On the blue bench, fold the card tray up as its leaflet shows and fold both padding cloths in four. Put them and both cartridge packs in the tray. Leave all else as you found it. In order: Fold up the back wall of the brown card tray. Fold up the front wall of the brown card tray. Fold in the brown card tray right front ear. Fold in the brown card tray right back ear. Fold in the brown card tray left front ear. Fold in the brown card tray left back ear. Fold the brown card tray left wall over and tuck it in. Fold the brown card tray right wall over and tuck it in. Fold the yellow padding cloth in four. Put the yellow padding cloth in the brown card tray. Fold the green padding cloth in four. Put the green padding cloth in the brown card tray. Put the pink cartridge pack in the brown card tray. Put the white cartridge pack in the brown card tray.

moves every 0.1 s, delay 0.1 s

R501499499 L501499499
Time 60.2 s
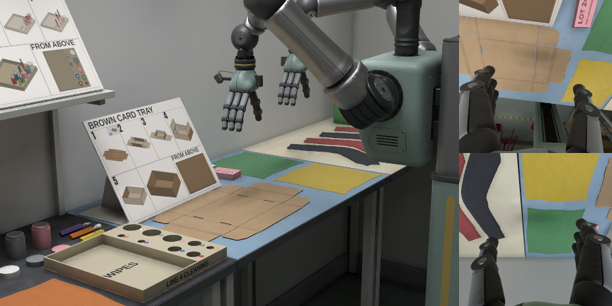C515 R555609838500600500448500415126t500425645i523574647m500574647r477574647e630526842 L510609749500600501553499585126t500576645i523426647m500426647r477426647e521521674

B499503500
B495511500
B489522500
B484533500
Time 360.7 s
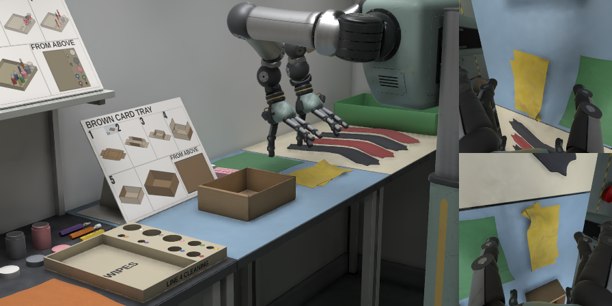C515 R571640827527594479575466443126t500425646i523602630m500574646r477600631e617536840 L546640794527594479425534557126t500576645i523397629m500426647r477397629e511539743

R507503496502500502500t500509503i500497503m500484505r500498502 L504503494501501502500t500490504i500504503m500515504r500504503
R508504496502500503500t500501500i500501500m500498500r500501500 L505504493502501502500t500497500i500501500m500501499r500501500
R508504496501500503500t500502498m500500498 L505504493502501502500t500497499i500499499m500501498r500499499
R508504496501499502500t500500498m500503497 L504504493502501502500t500499498m500498497
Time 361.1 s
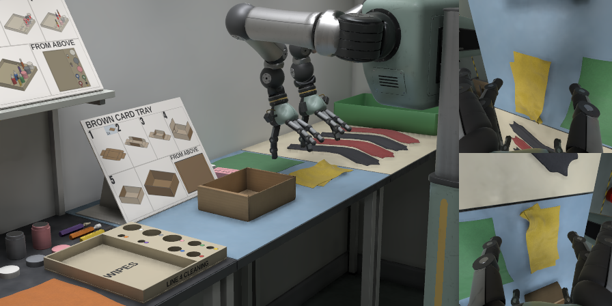C515 R574642826524595482576469442118t500430647i523602630m500565649r477601630e621536842 L547642792525595481425531559118t500569646i523400631m500434649r477400631e510539742

R507504496502499502500t500502498m500499498 L503504494502501502500t500498499m500502499e498498498
R507504496502500502500t500503499m500497499e507499504 L503504493502500502500t500497500m500504500
R507503496502500503500t500504500m500496500e505498502 L504503493502500502500t500496500m500505500
R508503496t500504500m500495500e506500503 L505504493502501502500t500496500
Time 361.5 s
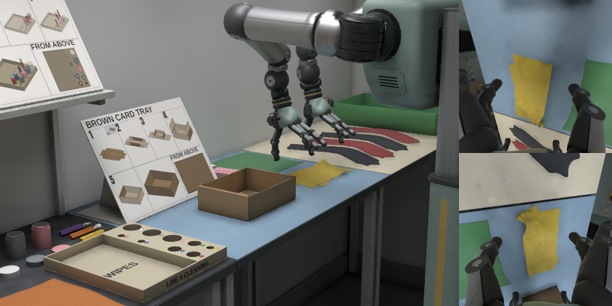C515 R577644825521596484577473442114t500432645i523601631m500564646r477603629e625536844 L549644789522596484425527560114t500567645i523397629m500436647r477397629e509539740

R508504496501499502500t500505500m500495500 L504504493502501503500t500495500m500504500
R508504496502499503500t500508500m500495500 L504504493502501503500t500497500m500504500
R507503497t500504500m500495500 L504504494502501502500t500497500m500504500
R507503496502500502500t500505500m500495500 L504504493502500502500t500494500m500504500
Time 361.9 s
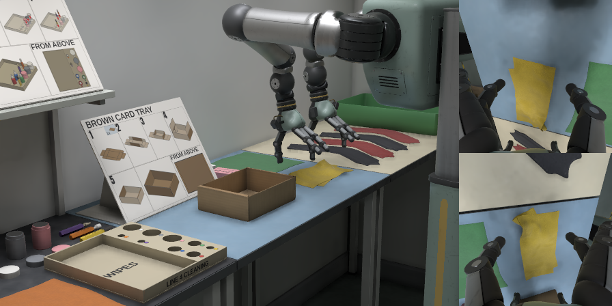C515 R580646823518598487579478442102t500439645i523601631m500559646r477603629e629536846 L550646787517598486425522562104t500562645i523397629m500441647r477397629e508539739

R508504496502499502500t500507500m500495500 L504504493502501502500t500491500m500504500
R508504496502499503500t500508499m500495500 L504504493502501502500t500491500m500504500
R507504496t500508499m500495500 L504504493502500502500t500492500m500505500
R507504496501500502500t500507500m500495500 L504504493502501502500t500493500m500505500
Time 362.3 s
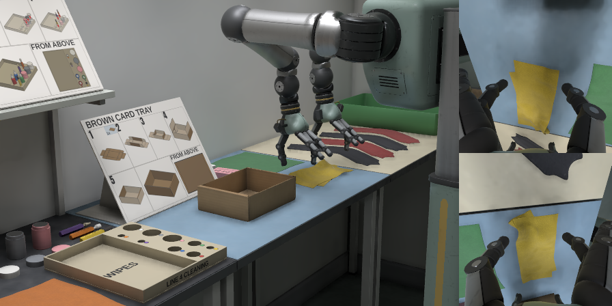C515 R583648822514598489580482443089t500446645i523601631m500553646r477603629e632537848 L552648784514598489424518563091t500554646i523397629m500445647r477397629e507540738

R507504496502499502500t500506500m500495500 L504504493501501502500t500494499m500506500
R508504496502499503500t500506500m500494500 L504504493501501502500t500494499
R508504496t500506500m500495500 L504504493502501502500t500494500m500505500
R507503496502500502500t500506500m500495500 L505504493502500502500t500494500m500505500
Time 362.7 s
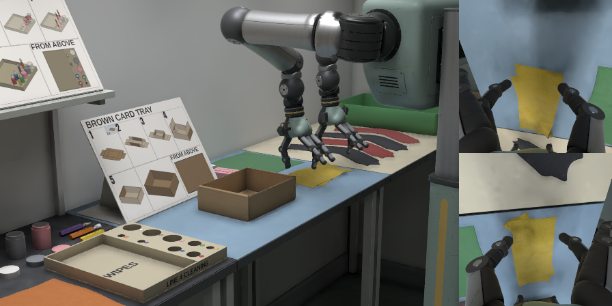C515 R586650821511599492581486443077t500452645i523601631m500547646r477603629e635538849 L553650782511599491425514564078t500548645i523397629m500451647r477397629e507541737

R507503497502500503500t500501500m500495500 L504504493502500502500t500494500m500506500
R508504496502499503500t500503500m500495500 L504504493502501502500t500494500m500505500
R507504496m500495500 L504504494502501503500t500494500m500505500
R505503497501500501500t500504500m500495500 L504503495t500496500m500505500
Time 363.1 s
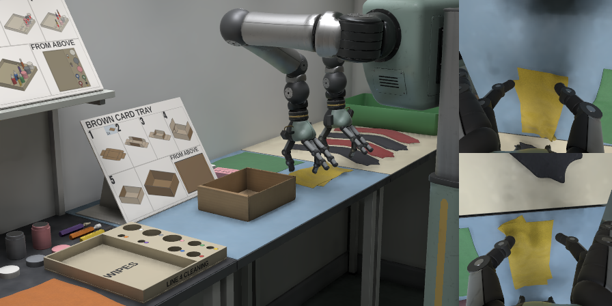C515 R589652820507600494582491443068t500456645i523601631m500541646r477603629e639539850 L555652779508600494425510565066t500541645i523397629m500457647r477397629e506542737

R504503498501500502500t500505500m500495500 L502503497501500501500t500496500m500505500
R503503498501500502500t500505500m500495500 L502503497502500501500t500496500m500505500
R503503498501500501500t500505500m500495500 L502503497502500502500t500495500m500505500
R502503497501500501500t500505500m500495500 L502502496t500495500m500505500
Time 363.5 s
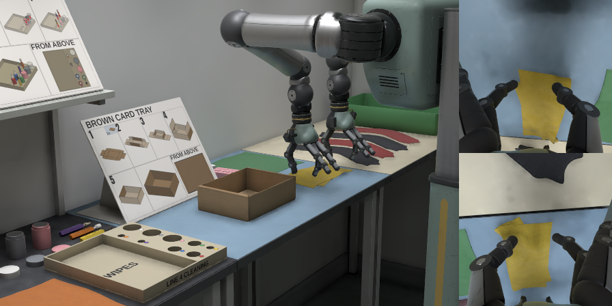C515 R590654819505600496582493443058t500460645i523601631m500536646r477603629e640540851 L556654778506600496425507566056t500537645i523397629m500463647r477397629e507543737

R502503497501500501500t500505500m500495500 L502502497501500501500t500495500m500505500
R503502498501500501500t500505500m500495500 L502503497501500501500t500496500m500505500
R503502498501500502500t500505500m500495500 L502503497501500501500t500495500m500505500
R502503498502500502500t500505500m500496500 L502503497501500502500m500505500
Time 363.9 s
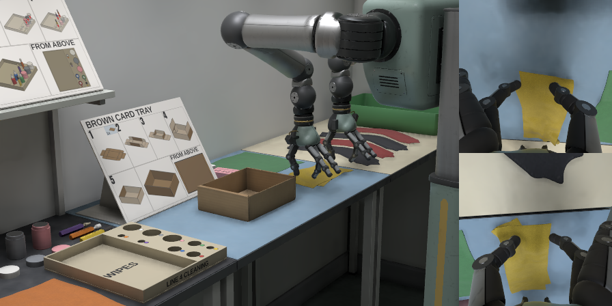C515 R591655818504600497582495443047t500465645i523601631m500530646r477603629e641541851 L556655777504600498425504566046t500532645i523397629m500468647r477397629e507544738

R502503498t500505500m500495500 L502503497t500494498i500501501m500509498r500501501
R502502497501500501500t500505500 L502503497501500501500t500483495i500504504m500525492r500505504
R502502497t500505500m500496500 L502502497501500501500t500497500i500500501m500502500r500500501
R503503498501500501500t500505500m500496500 L503502497501500502500t500498501m500498502r500499499
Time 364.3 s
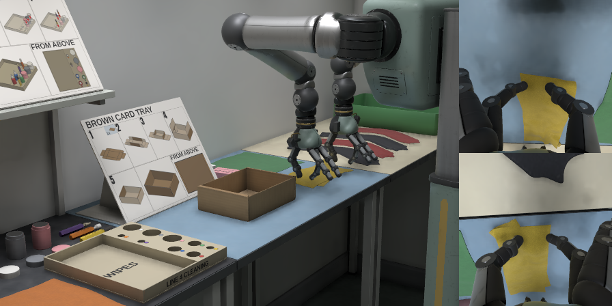C515 R592657818501600499582498443037t500471645i523601631m500525646r477603629e642542852 L557657776502600499425502566020t500522643i523398630m500484643r477400631e507545738

R503503498501500502500t500503499m500497499 L502502497t500498500i500501501m500501501r500501501
Rt500509497i500499501m500487496r500496503 L501501498501500501500t500494499i500505504m500510498r500506505
Rt500501500i500501499m500499500r500500501 Lt500501501i500498498m500498501r500499499
Rt500503500m500497500 Li500497497m500494502
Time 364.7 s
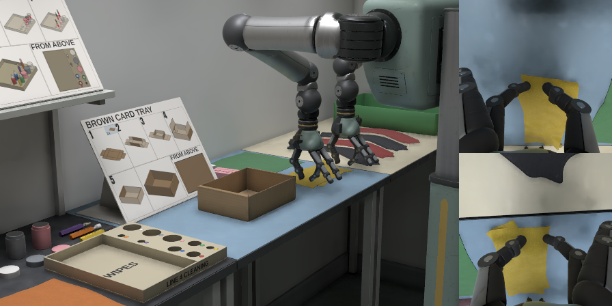C515 R593658817500600500582500443023t500477644i523601631m500517645r477601631e643543852 L558658776500600500425500566016t500520643i523401633m500486644r477402633e508546739

Rt500499501i500502498m500506502r500502498
Rm500504501
Ri500503497
R501499499
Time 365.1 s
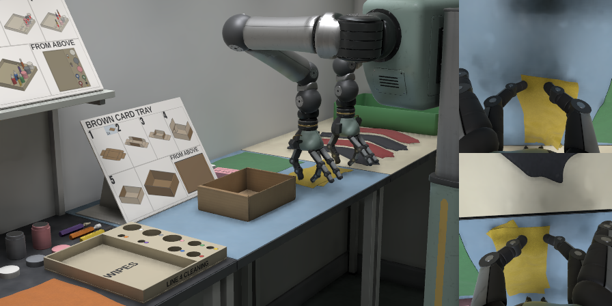C515 R593658817500600500582500443027t500477644i523600631m500521646r477602629e643543852 L558658776500600500425500566027t500523645i523397629m500479647r477398629e508546739

hold
L501500499
R500501499500500499500 L501502499500500499500
R500504499 L501503500
R500505499500500499500 L500504500499500499500
